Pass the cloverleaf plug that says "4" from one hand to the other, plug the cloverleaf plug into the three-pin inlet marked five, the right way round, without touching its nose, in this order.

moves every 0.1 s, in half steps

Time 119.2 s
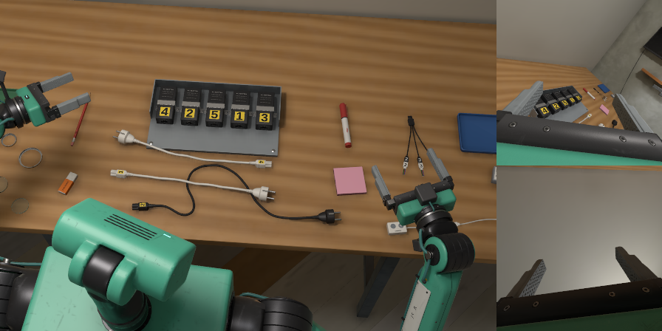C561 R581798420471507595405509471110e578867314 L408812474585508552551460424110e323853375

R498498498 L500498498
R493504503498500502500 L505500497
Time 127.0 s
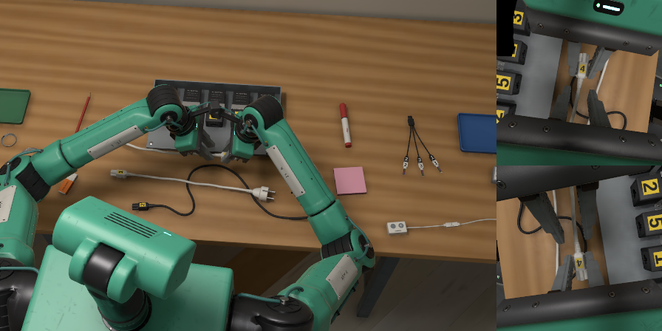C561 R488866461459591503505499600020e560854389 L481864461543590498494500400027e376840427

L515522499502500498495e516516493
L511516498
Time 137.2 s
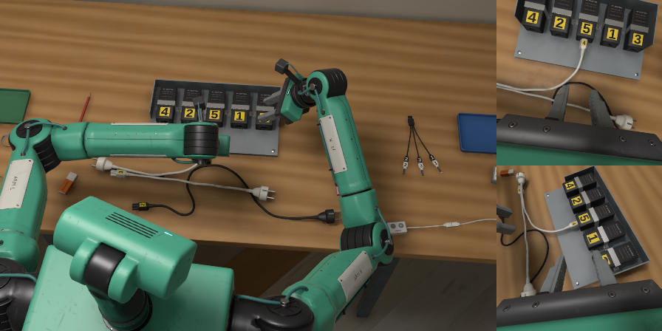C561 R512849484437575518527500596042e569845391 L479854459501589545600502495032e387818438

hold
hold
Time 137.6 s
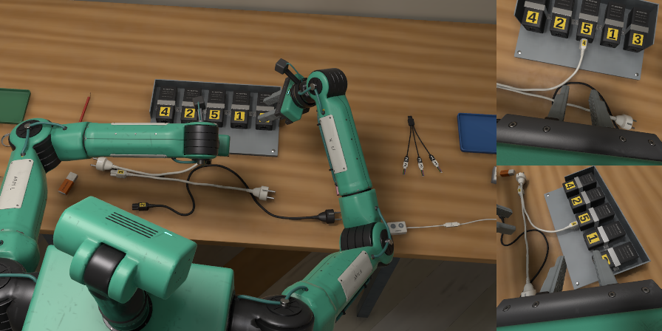C561 R512849484437575518527500596042e569845391 L479854459501589545600502495032e387818438

hold
hold
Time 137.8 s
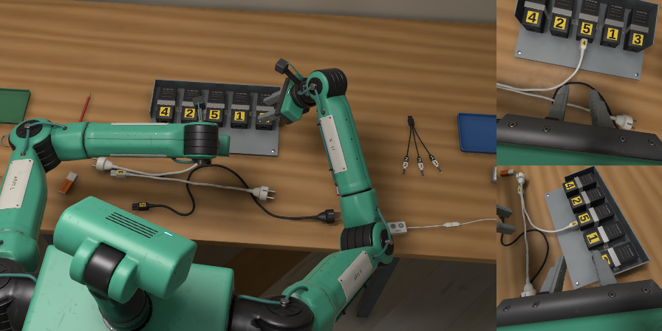C561 R512849484437575518527500596042e569845391 L479854459501589545600502495032e387818438

done
